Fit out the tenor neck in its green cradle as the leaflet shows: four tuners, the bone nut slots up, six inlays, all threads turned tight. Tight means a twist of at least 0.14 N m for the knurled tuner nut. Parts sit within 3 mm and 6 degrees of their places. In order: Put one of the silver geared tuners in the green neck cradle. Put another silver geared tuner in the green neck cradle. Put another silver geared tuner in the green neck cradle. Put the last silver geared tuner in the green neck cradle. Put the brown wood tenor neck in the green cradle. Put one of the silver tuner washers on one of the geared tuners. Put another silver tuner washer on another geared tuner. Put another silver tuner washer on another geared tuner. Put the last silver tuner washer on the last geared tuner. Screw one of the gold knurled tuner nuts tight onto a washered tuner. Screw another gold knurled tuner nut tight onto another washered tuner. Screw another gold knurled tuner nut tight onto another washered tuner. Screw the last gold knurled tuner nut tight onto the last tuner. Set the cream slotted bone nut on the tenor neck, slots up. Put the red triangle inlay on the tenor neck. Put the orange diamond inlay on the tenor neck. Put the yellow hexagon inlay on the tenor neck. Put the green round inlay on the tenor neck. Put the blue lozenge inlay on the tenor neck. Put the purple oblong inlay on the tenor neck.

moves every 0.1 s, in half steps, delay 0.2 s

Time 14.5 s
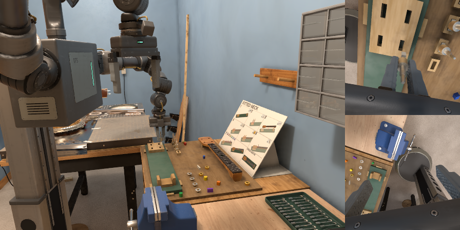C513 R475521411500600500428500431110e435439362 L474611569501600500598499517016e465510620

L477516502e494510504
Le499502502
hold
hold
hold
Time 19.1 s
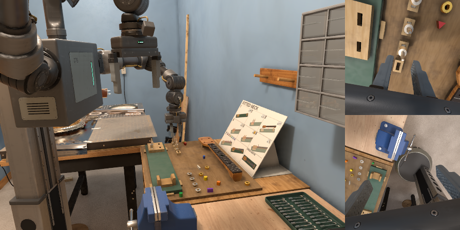C513 R475521411500600500427500431110e436439362 L498610579500600500598500518031e466507619

hold
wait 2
L501512498
L501526498
L500536500
L499540502
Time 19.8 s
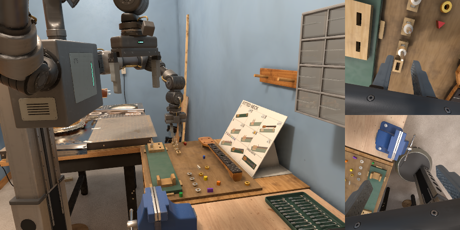C513 R475521411500600500428500431110e435440362 L498610579500600500598500518031e466507619

L500542500
L500540500
L498536499
L498530499500502500500
L501518498
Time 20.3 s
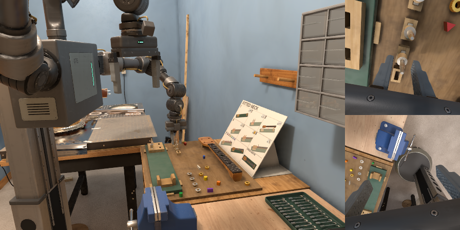C513 R475521411500600500428500431110e435440362 L498621579500600500598500518031e468514617

L500506500500500500500
hold
L499498502500500500468
hold
hold
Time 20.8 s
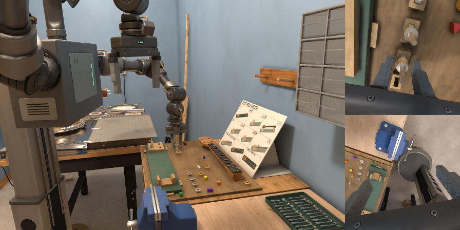C513 R475521411500600500428500431110e435440362 L498625579500600500598500518031e469516616

hold
hold
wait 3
L498476499
L496452500e493468510
L477432502e482456520
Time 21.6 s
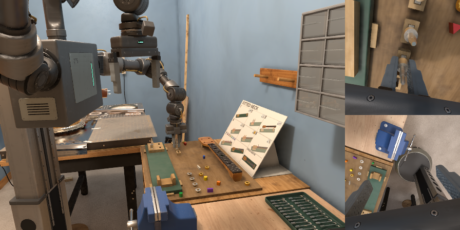C513 R475521411500600500428500431110e435440362 L498625579500600500598500517016e468516616

L448430507e464458534
L414448513e443476546
L389474516e431492554
L380502517
L389520516e430530542
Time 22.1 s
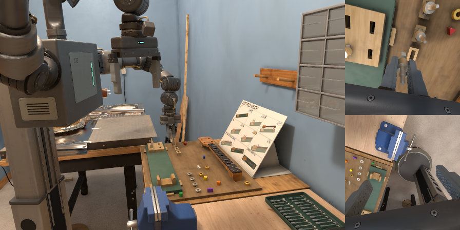C513 R476521410500600500428500431110e436439362 L488610580500600500598500517016e461507624

L417526512
L448526507
L477518502
L491506500
hold
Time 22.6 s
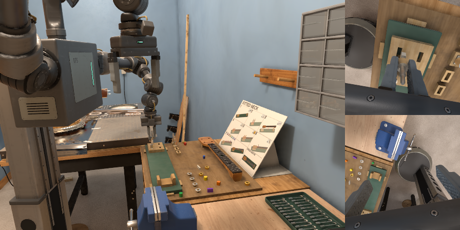C513 R475520411500600500428500431110e435439362 L463614584500600500598500517016e445513633

hold
hold
L500502500
L502506501
L500510500
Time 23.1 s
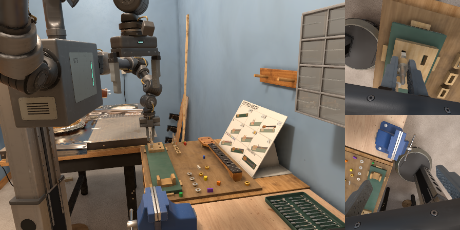C513 R475521411500600500428500431110e435439362 L462615584500600500598500517016e445513633

L500510500
L500510500
L500510500
L500510500
L500510500
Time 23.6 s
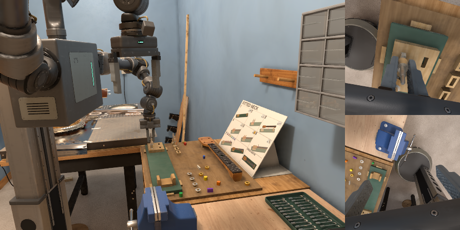C513 R475521411500600500428500431110e435439362 L462617584500600500598500517016e445514633

L500510500
L500510500
L500508500
hold
hold
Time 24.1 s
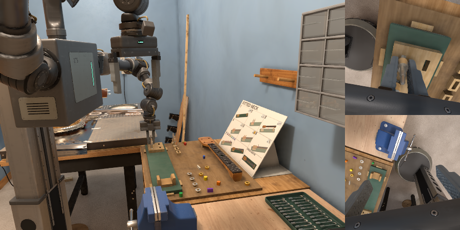C513 R475521411500600500428500431110e435439362 L462620584500600500598500517016e446516633

L500500500500500500510
hold
hold
hold
hold
hold
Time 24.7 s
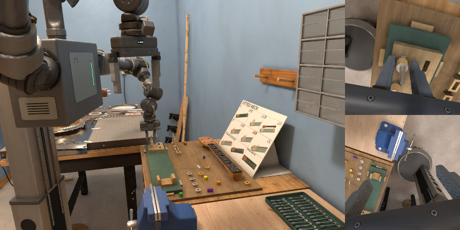C513 R475521411500600500428500431110e435439362 L462620584500600500598500517026e446516632

hold
L498480499
L500456500
L503434499
L503422499
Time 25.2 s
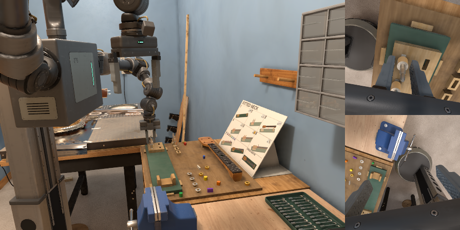C513 R475521411500600500428500431110e435439362 L462619584500600500599500517026e445515633

L513406501
Re500500500 L528396506500500500505e490448507
L552414511
L574448517
L592496521
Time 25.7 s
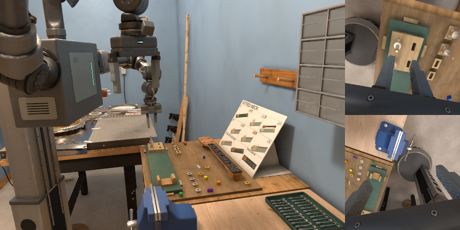C513 R475521411500600500428500431110e436439362 L466594585501600500599499517031e441505635

L601538520
L594570520
L580580517e556526469
L551570513
L530554507
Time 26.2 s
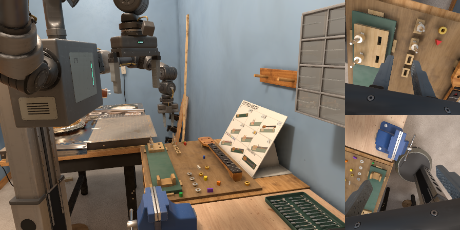C513 R476521411500600500428500431110e435439362 L490600590499600499598501517031e451504630

L512530503
hold
hold
hold
hold
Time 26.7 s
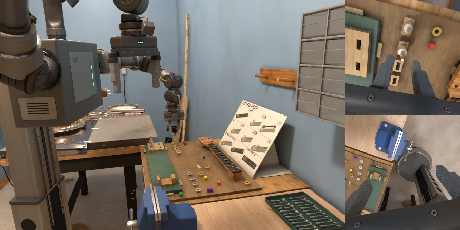C513 R475521411500600500428500431110e436439362 L496609591500600500598500517031e457509626

L501512498
L500526500
L498536499
L500538500
L500542500
L500542500
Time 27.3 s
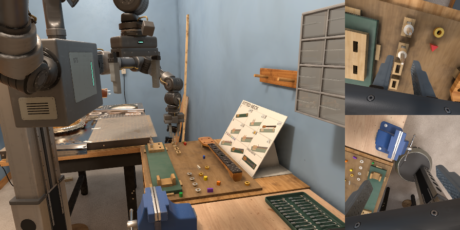C513 R475521411500600500428500431110e436439362 L496613591500600500599500517031e458511626

L500536500
L498528499
L498516499
hold
L500500500
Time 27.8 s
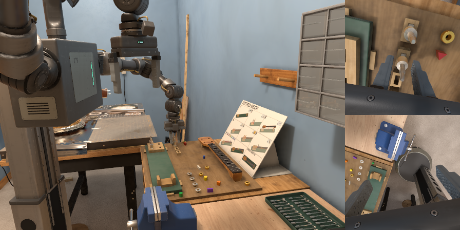C513 R475521411500600500428500431110e436439362 L496624591500600500598500517031e460517624

L500500500500500500468
hold
hold
hold
hold
hold
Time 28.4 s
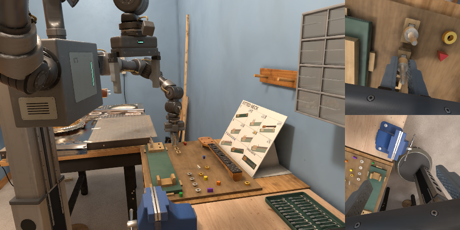C513 R475521411500600500428500431110e436439362 L496625591500600500598500517017e460517623

L500482500
L496462498e497474505
L486446487
L471442473
L449452452
L434468438
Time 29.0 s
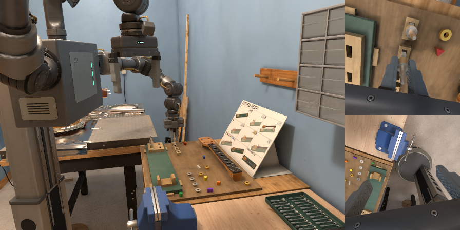C513 R476521411500600500428500431110e435439362 L495618590500600500598500517016e459513625

L429488434
L437504437
L454518457
L474524475
L489516490
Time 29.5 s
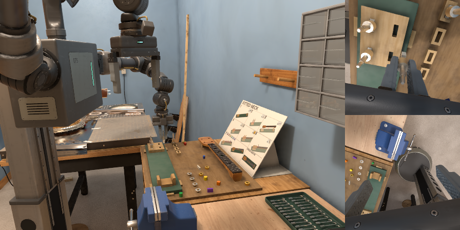C513 R475521411500600500428500431110e435439362 L479612575501600500598499517016e459512625

L496506498
hold
hold
hold
hold
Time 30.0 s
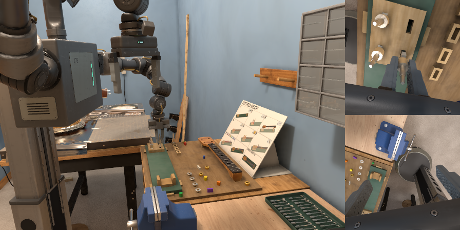C513 R475521411500600500428500431110e435439362 L475615572500600500598500517016e461515623

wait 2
L500504500
L500508500
L500510500
L500510500
L500510500
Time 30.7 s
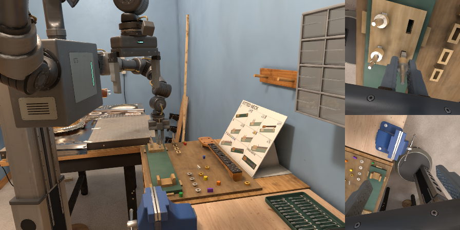C513 R475521411500600500428500431110e435439362 L476616572500600500599500517016e461515623

L500510500
L500496500
hold
hold
hold
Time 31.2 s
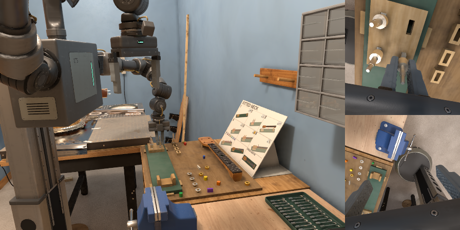C513 R475521411500600500428500431110e435439362 L476617572500600500599500517016e461516623

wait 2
L500492500
L500486500
L500488500
hold
L500498500502500501500
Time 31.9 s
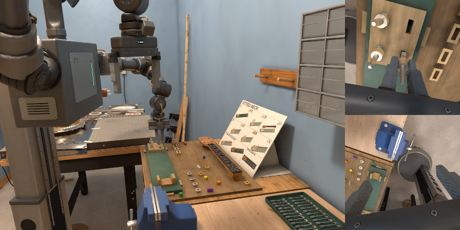C513 R475521411500600500428500431110e435439362 L476615572500600500598500517016e461515623

hold
hold
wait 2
L498502499
L498506499
L500510500
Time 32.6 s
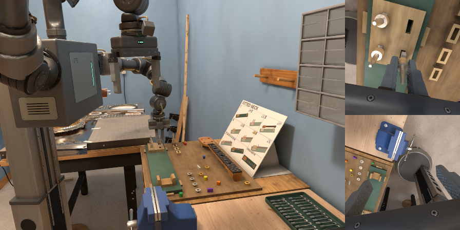C513 R475521411500600500428500431110e435439362 L476615572500600500598500517016e461515623

L500510500
L500510500
L500510500
L498510499
L498510499
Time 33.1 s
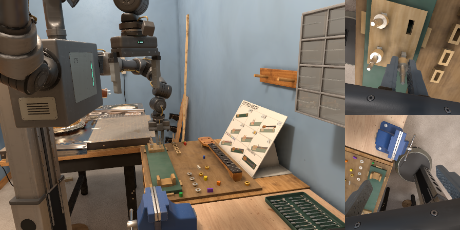C513 R475521411500600500428500431110e435439362 L476617572500600501598500517016e462516622

L500510500
L500510500
L500508500
hold
hold
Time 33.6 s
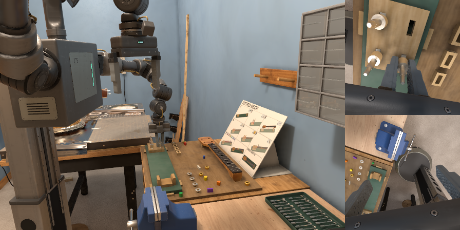C513 R475521411500600500428500431110e435439362 L475620572500600500598500517016e462518622

L500502500500500500510
hold
hold
hold
hold
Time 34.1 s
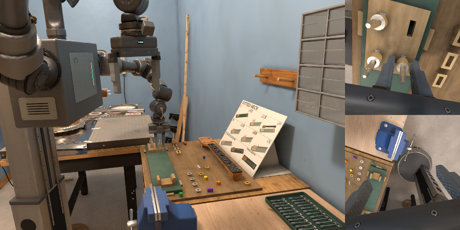C513 R475521411500600500428500431110e435439362 L475621572500600501598500517026e462518622

hold
L500480500
L500460500
L500446500
L500436500
L502418505e490448513
Re497500501 L507402512500500500505e481436518
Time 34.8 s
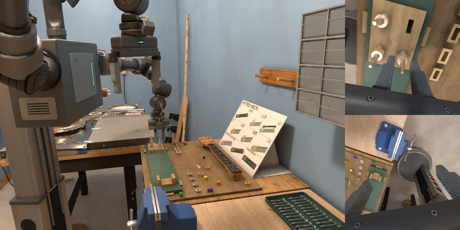C513 R475521411500600500428500431110e435439362 L475614572500600500598500517026e461515623

L516406527e469438523
L524420544e460448525
L535460563e460464523
L544498576
L547534579
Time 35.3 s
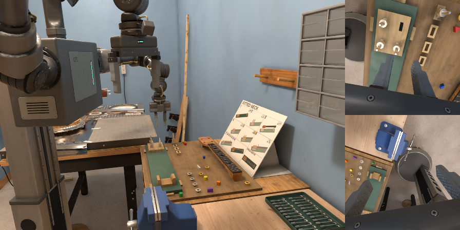C513 R475521411500600500428500431110e435439362 L479591578500600500599500517031e454500628

L543560578
L540572571
L532572559
L523560541
L515544525
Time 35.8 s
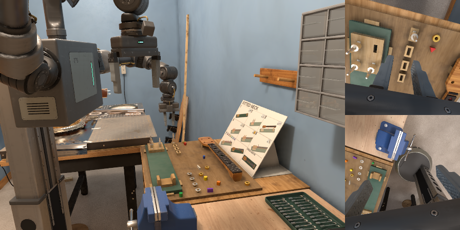C513 R475521411500600500428500431110e435439362 L490600597499600500598501517031e449503632

L506524511
L501508503
hold
hold
hold
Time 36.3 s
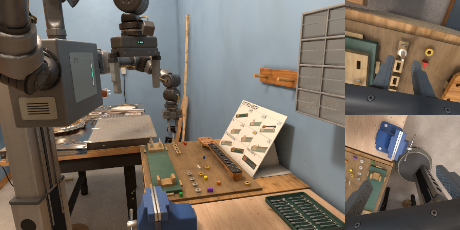C513 R475521411500600500428500431110e435439362 L493610604500600500599500517031e450507631

L500512500
L500526500
L500536500
L501540498
L498542499
L498540499
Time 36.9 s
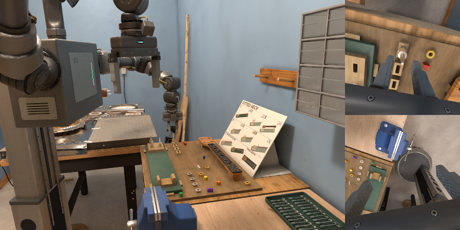C513 R475521411500600500428500431110e435439362 L494614604500600500598500517031e451510630

L500534500
L500528500
L500518500
hold
hold
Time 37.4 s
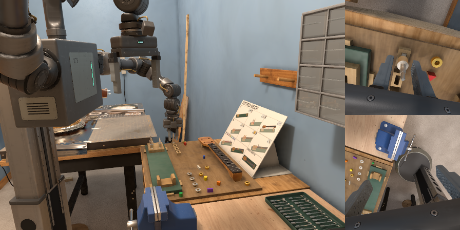C513 R475521411500600500428500431110e435439362 L493624604500600500598500517031e454515628

L498498499500498500468
hold
L500500500
hold
hold
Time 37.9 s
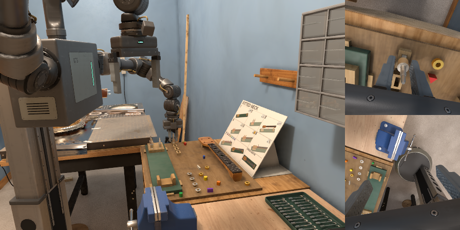C513 R475521411500600500428500431110e435439362 L493625604500600500598500518019e454515628

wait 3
L500482500
L499462497
L491446491
L476440480e480468515
L454452461e481474513
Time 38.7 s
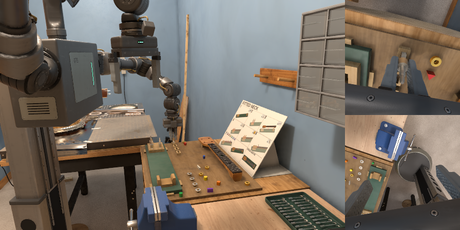C513 R476521411500600500428500431110e435439362 L493621603500600500598500518016e453514629

L435472445
L428494438
L432508442
L450516457
L469518472
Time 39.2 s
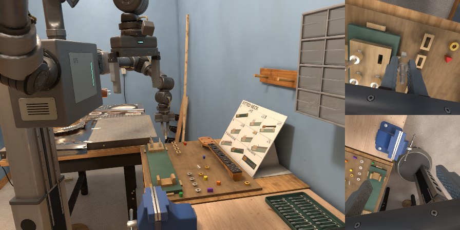C513 R475521411500600500428500431110e435439362 L481611593500600501598499518016e448509632

L486512487
hold
L500500500
hold
hold
L500502500
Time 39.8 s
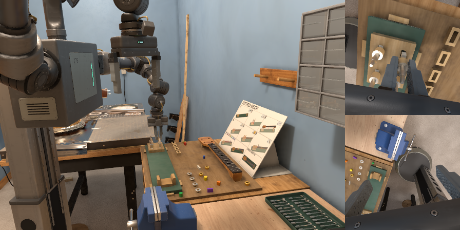C513 R475521411500600500428500431110e435439362 L473615586500600500598500518016e449512631

L500506500500502500500
L500510500
L499510502
L499510502
L500510500
L500510500
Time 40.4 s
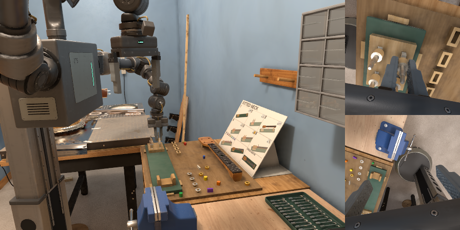C513 R475521411500600500428500431110e435439362 L473617586500600500599500517016e450513631

L500510500
L500510500
L500510500
L500508500
hold
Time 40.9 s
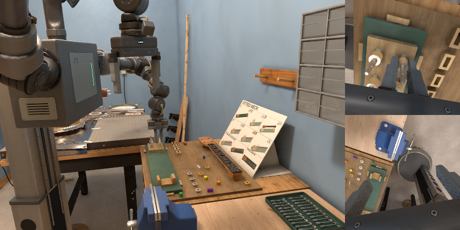C513 R475521411500600500428500431110e435439362 L473619586500600500598500517016e450514630

hold
L500500500498500499510
hold
hold
hold
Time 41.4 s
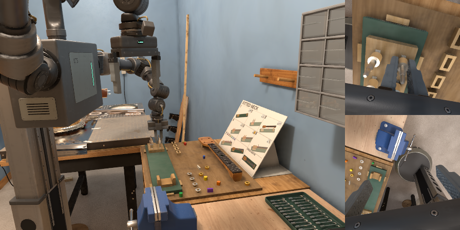C513 R475521411500600500428500431110e435439362 L473620586500600500598500517016e450515630

hold
hold
hold
hold
hold
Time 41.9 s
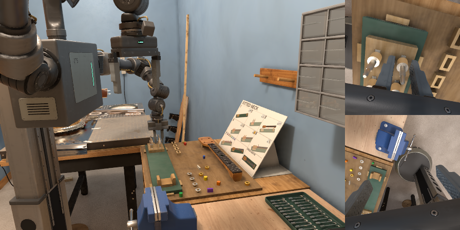C513 R475521411500600500428500431110e435439362 L473620586500600500598500517026e450515630

hold
L500480500
L500460500
L500442500
L501430498e491464505
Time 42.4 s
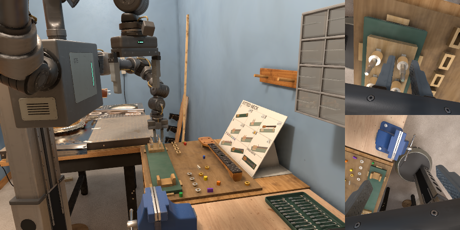C513 R476521411500600500428500431110e435439362 L473618586500600500598500517026e449514631

L507412494e496452503
L518398491502500501531
L533398480
L551406471499500502500e536442475
L570424460e557436458
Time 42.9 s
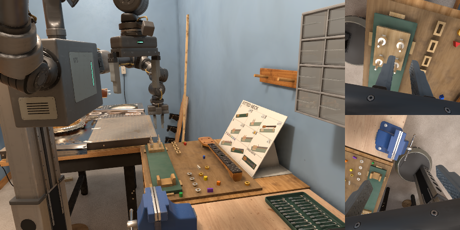C513 R475521411500600500428500431110e435439362 L475596585501600500598499517030e447504633

L586444452e572446445
L595472447e582470432
L599494444e582488428
L600512443e580500423
L599522444e573506424
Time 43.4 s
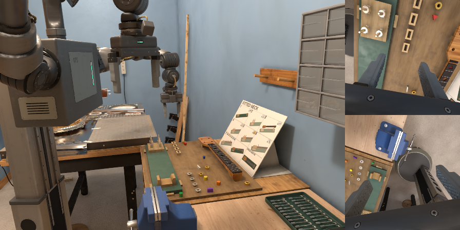C513 R475521411500600500428500431110e435439362 L496581573499600500598501518057e462491621

L595534447
L593540448501500498500
L593548448
L590552449
L587558450
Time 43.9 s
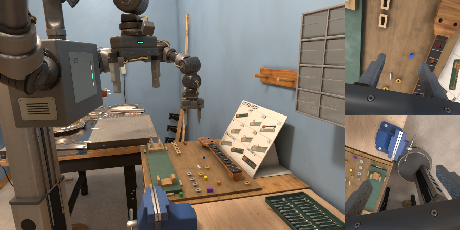C513 R475521411500600500428500431110e435439362 L522588559499600500598501517057e481494600

L584562453
L579566458
L571564462
L553556472
L534542483
